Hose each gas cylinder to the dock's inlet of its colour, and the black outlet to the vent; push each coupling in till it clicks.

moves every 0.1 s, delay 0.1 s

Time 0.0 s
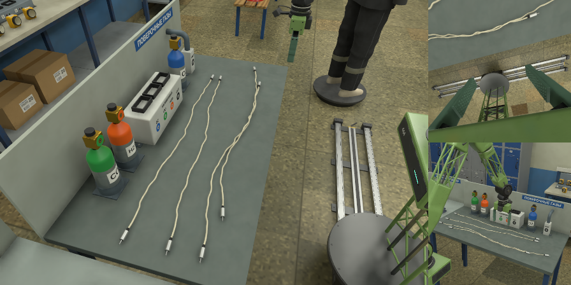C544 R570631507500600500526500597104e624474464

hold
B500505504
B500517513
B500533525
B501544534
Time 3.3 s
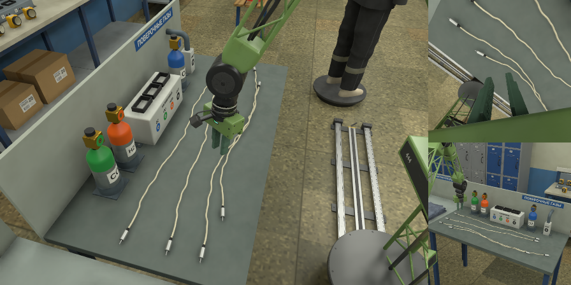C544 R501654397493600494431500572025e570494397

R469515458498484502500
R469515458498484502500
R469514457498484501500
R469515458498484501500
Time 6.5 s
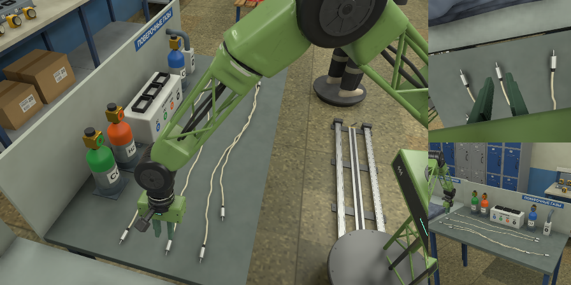C544 R467686349497598483401500517025e543536370

hold
hold
hold
R501508500
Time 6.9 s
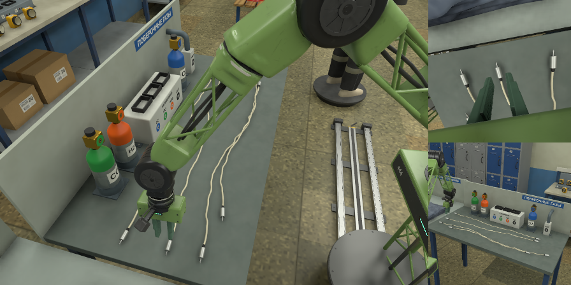C544 R467686349497598483401500517025e543536370

R502517500
R503527500500499500500
R503530500
R501527500
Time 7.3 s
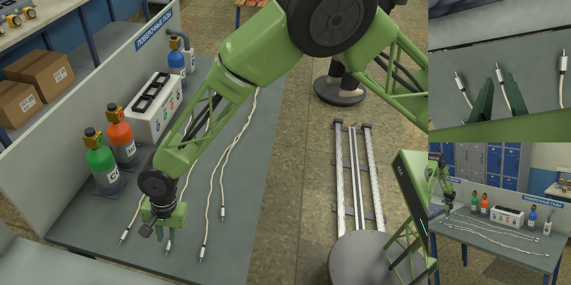C544 R468694349497598483401500516025e540540369

R500520500
R500511500
R500507500
hold
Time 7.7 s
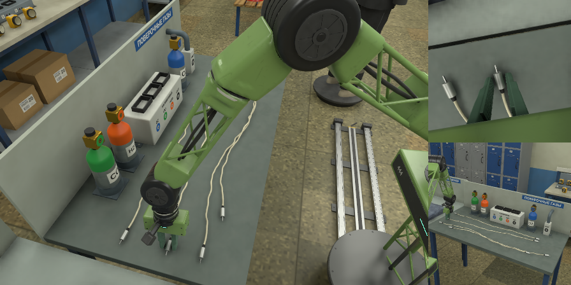C544 R468702349497598483401500516025e536546369

hold
R500502500500500500475
hold
hold
hold
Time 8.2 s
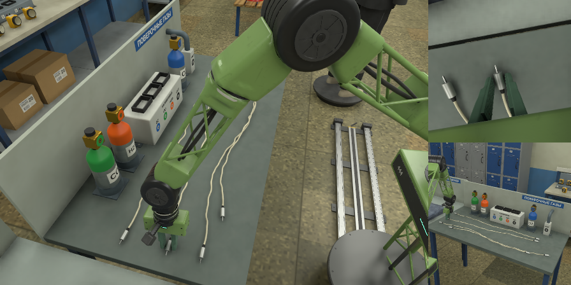C544 R468702349497599483401500516014e536546369

hold
hold
hold
hold
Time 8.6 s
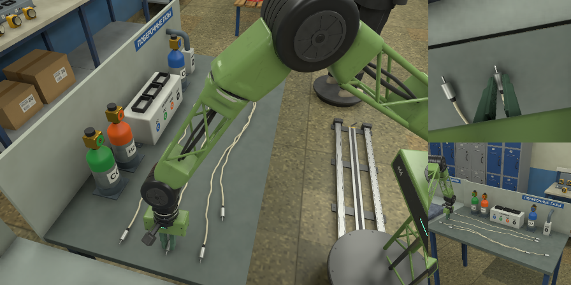C544 R468702349497598483401500516013e536546369

hold
hold
R500491500
R500481501500501500500
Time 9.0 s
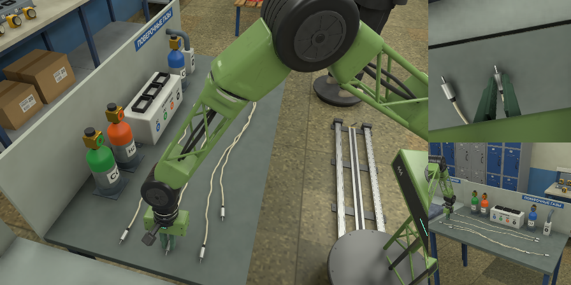C544 R468701349497598483401500516013e537545369

R498469508500505500500
R496465515500510500500
R494469522500514500500
R492478527500517500500
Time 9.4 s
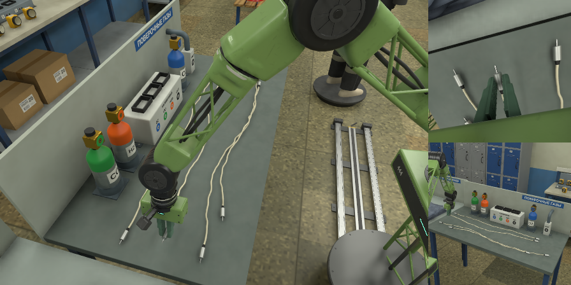C544 R467689353495598483404500526013e541538371

R491483530500519500500
R492482529500520500500
R492482529500520500500
R491483529500519500500
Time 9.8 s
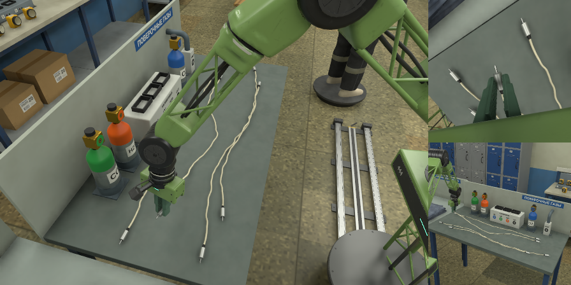C544 R462680367490598485417500556013e546532381

R492483529500519500500
R492482529501519500500
R492482529501519500500
R492482530500519500500
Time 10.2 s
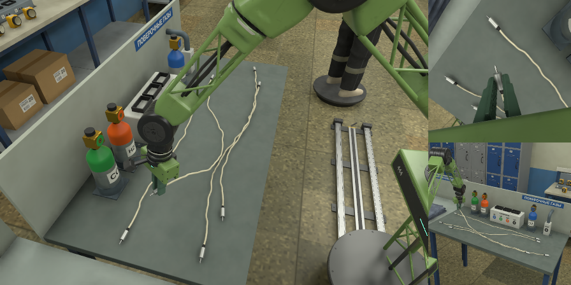C544 R459673378487598489434500575013e548529385

R492483530500519500500
R492483529500519500500
R492483529500519500500
R492482530500520500500
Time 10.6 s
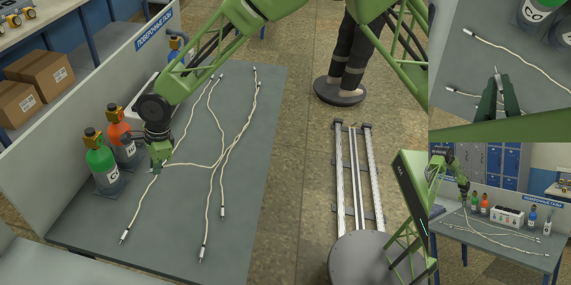C544 R455665393484598493461500592013e551525393

R492482530500520500500
R493482529500519500500
R492482529501519500500
R492483530501519500500
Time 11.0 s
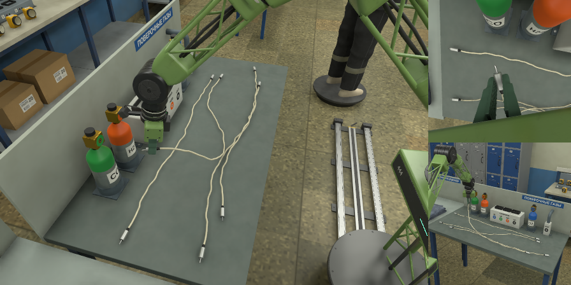C544 R452658404483598497486500599013e553524397

R492483530500519500500
R492483530500519500500
R485486529500517500500
R478489526500514500500
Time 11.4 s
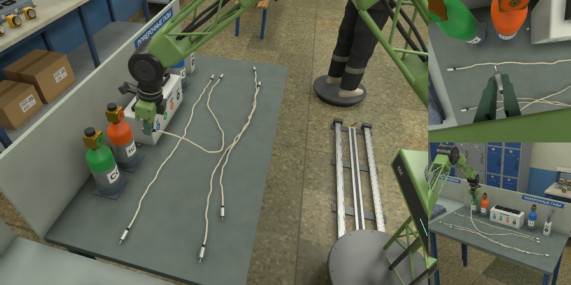C544 R447650418483598503517500598013e554524404

R477495518501509500500
R481498511
R487500505
R492502503500500500500
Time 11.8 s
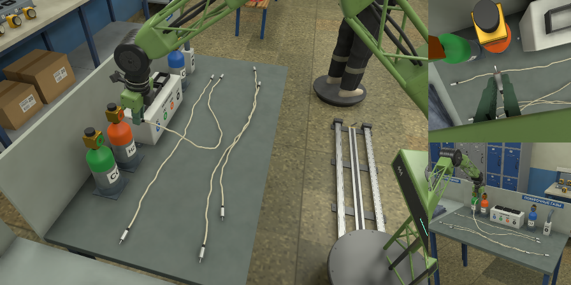C544 R439648424483598505525499597013e550528406

hold
hold
hold
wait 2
R495500504
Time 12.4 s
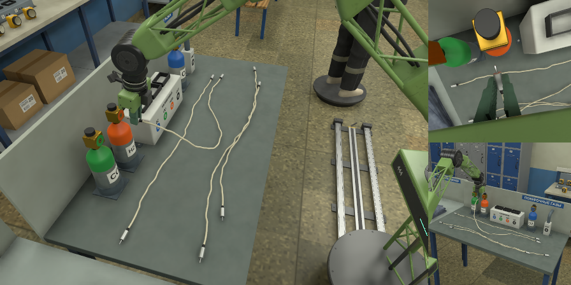C544 R438649424483598505525500597013e549530406

R490500509
R487501509
R488500506500500501500
R489500503
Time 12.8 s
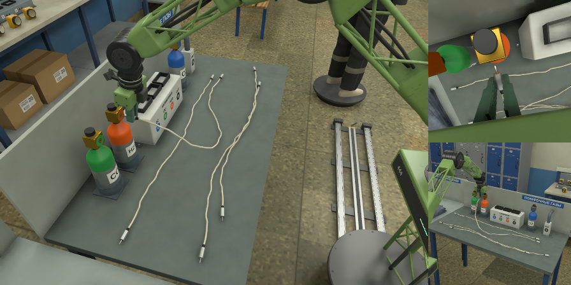C544 R433649427483598505525500597013e546534408

R490499503500500501500
R491500502500500502500
R491500502
R492500502
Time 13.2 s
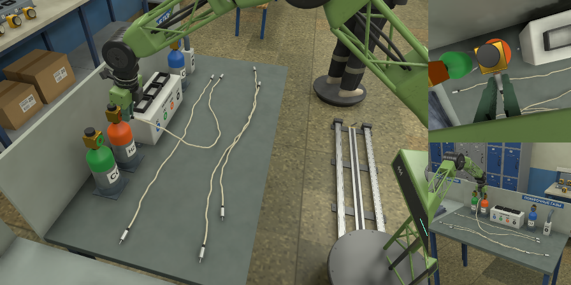C544 R431649428482598505525500597013e544535409

R491500502501500502500
R490500502
R489500502
R490500502
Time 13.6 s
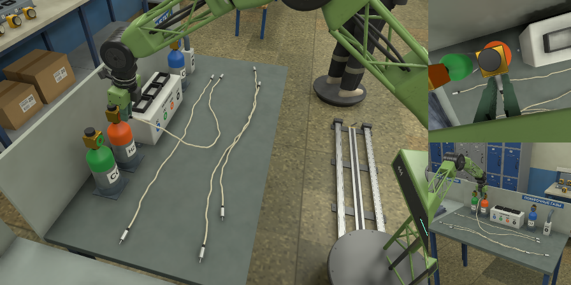C544 R429649429482598505526500597013e543537409

R490500502500500503500
hold
hold
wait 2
R495500501500500502500
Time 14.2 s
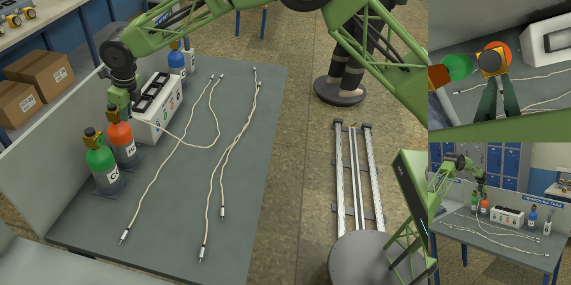C544 R429649429483598505526500597013e543537409

R500500499500500500500
R501500499
hold
hold
R501500500500500500512
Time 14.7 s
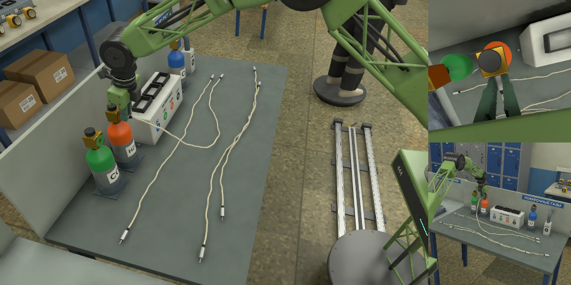C544 R429649429482598505526500597013e543537409

hold
hold
hold
hold
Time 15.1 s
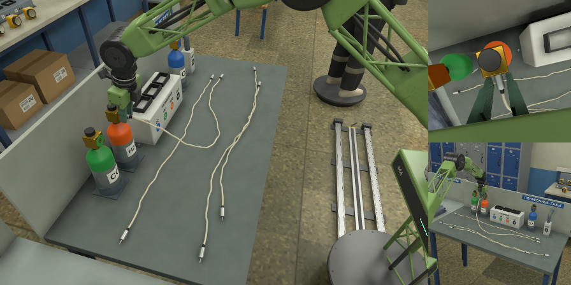C544 R429649429482598505526500597025e544536409

hold
R501491499
R502481499
R503468498500499500500
R503462495500497500500
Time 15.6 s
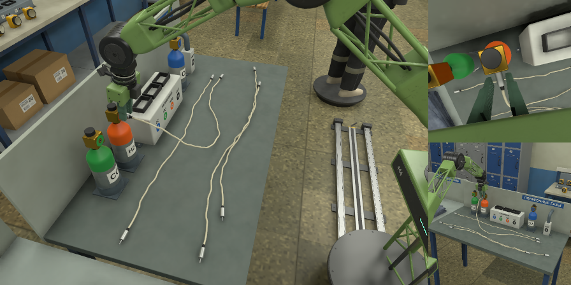C544 R430645428482598505526500597025e545535409

R504467486500492500500
R503480476500486499500
R500497471500483499500
R500508471500482500500
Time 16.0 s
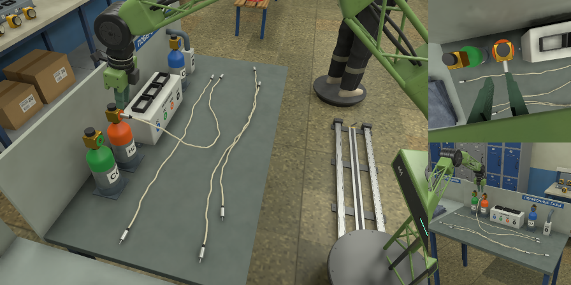C544 R431632422482598503514500599025e550529406

R501515471500481500500
R501519470500481500500
R501520470500482500500
R501520471500482500500
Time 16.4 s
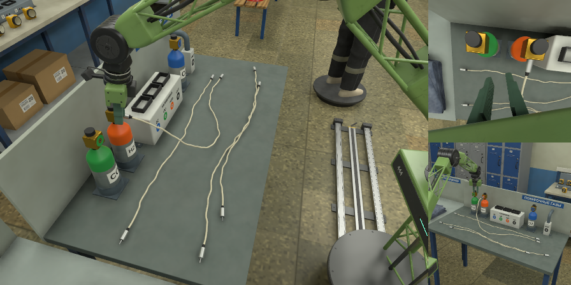C544 R432637410482598498486500599025e548529400

R501520470499482500500
R501521471499482500500
R501522471500482500500
R501524470500481500500
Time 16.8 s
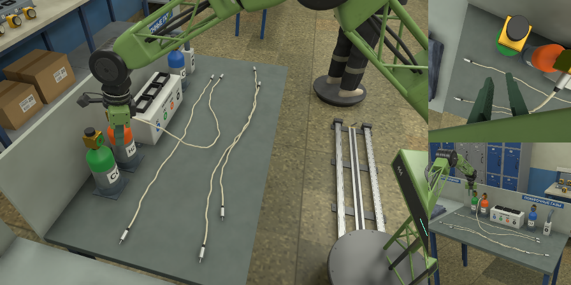C544 R432647395484598492457500590025e545533394

R501526470500481500500
R501527471500482500500
R501530471500482500500
R501532471500482500500
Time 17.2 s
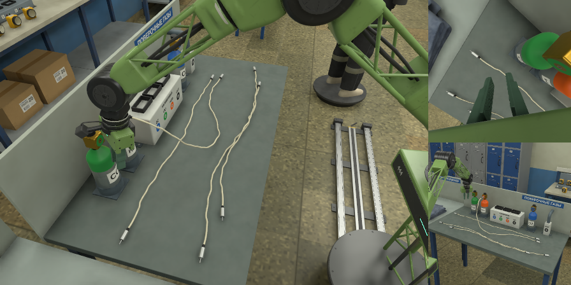C544 R433659382487598489433500575025e540539388

R502532471500482500500
R502534470500482500500
R501533471500482500500
R501532472500482500500
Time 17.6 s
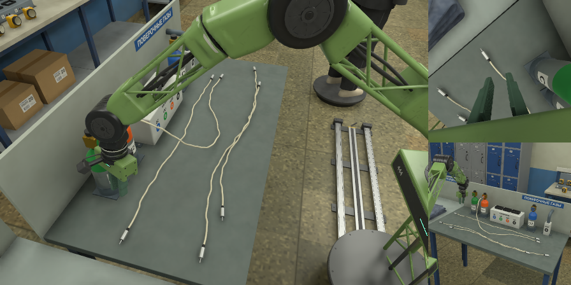C544 R433671371490598486418500557025e536544383

R501530473500483500500
R502527477500485500500
R501520482500489500500
R501514488500493500500
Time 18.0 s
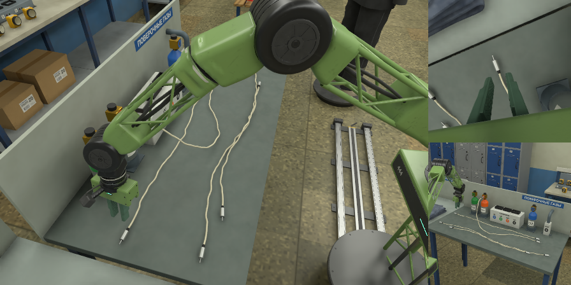C544 R434684360494599484406500534025e531553377

R501508494499496500500
R500504497499498500500
R500501499500499500500
hold
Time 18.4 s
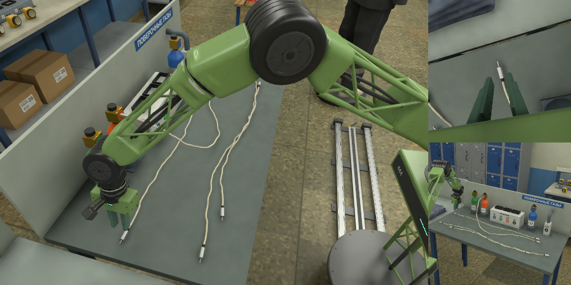C544 R434689356495598483404500527025e529556375

hold
hold
hold
R499507500
R499514500
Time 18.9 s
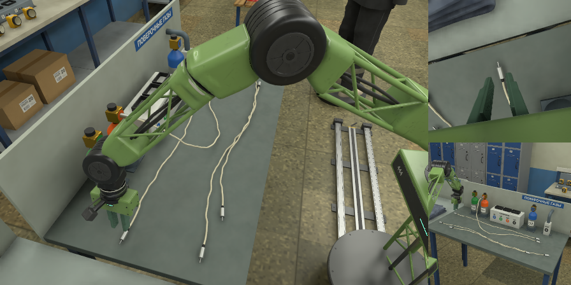C544 R434689356495598483404500527025e529556375

R499523501
R500526501
R500523500
R500515500
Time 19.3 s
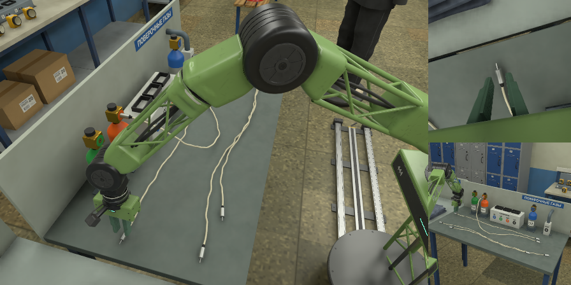C544 R434697356495598483404500527025e526561375

R501509500
R500506500
R500502500
R500501500
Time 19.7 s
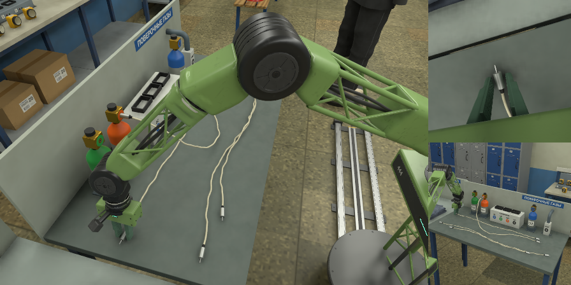C544 R434702356495598483404500527025e525564374

hold
hold
R500501500500500500475
hold
hold
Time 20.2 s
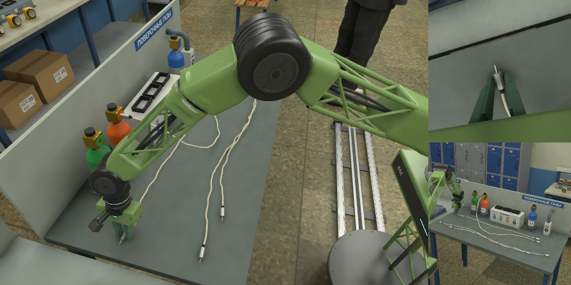C544 R434702356495598483404500527016e524564374

hold
hold
hold
hold
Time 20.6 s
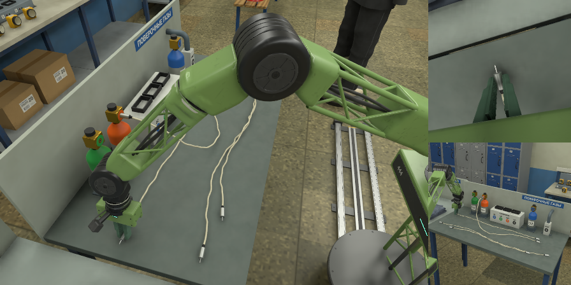C544 R434702356495598483404500527013e524564374

hold
R500490500
R500480501500501500500
R501469504500505500500
